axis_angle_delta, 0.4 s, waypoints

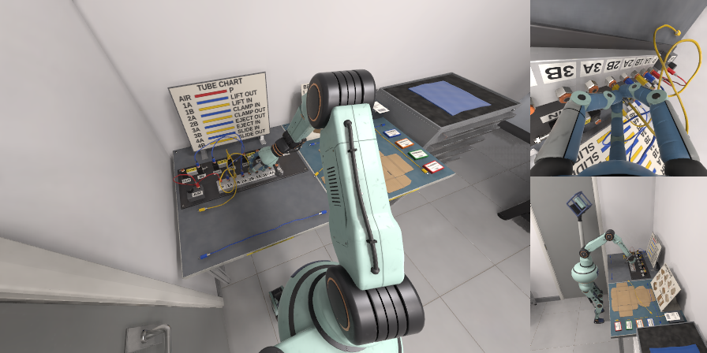R 552 65 71, 19 69 -70, 17 68 72, 0, tips 0 -2 140, 10 3 144, -10 2 144. Base. Head -20 53. Camera 38 184 709, 56 -21 -80, -34 -94 0

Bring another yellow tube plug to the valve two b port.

position: 0.1 0.3 0.1; rotation: -0.95 0.30 0.00 10.3; gripper: 2.6; thumb: 0.0 -1.8 0.7; index: 0.9 0.9 0.3; middle: -0.9 1.0 0.3
base: 0.0 0.0 0.0
